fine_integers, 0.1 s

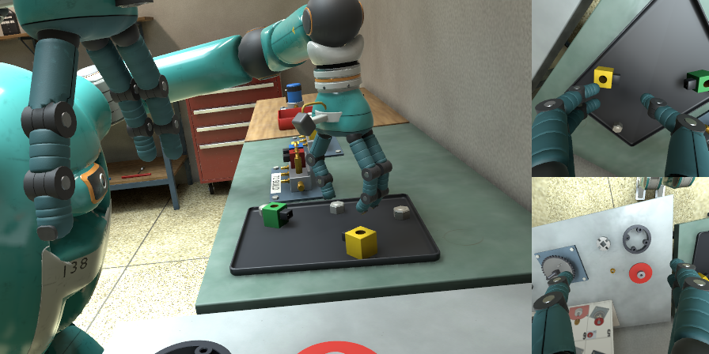R 409 -328 238, 0 0 -100, 0 100 0, 126, tips 0 -75 146, 12 74 147, -12 74 147. L 546 16 82, 0 0 -100, -76 65 0, 54, tips 0 36 145, 12 -35 147, -12 -35 147. Base. Camera 574 -616 317, -20 93 -30, 98 17 -13
40855,-32790,23811,7,31411,-21,12610,0,-7488,14559,1152,7362,14674,-1151,7362,14674,54615,1646,8189,-13157,28522,77,5425,0,3603,14523,1152,-3530,14674,-1151,-3534,14665,0,0,0

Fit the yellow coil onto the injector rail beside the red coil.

40840,-32771,23816,7,31410,-2,12610,0,-7487,14560,1152,7360,14675,-1152,7360,14675,55533,-594,6589,-12120,28883,53,5473,0,3629,14526,1151,-3564,14678,-1152,-3567,14669,-11,22,0
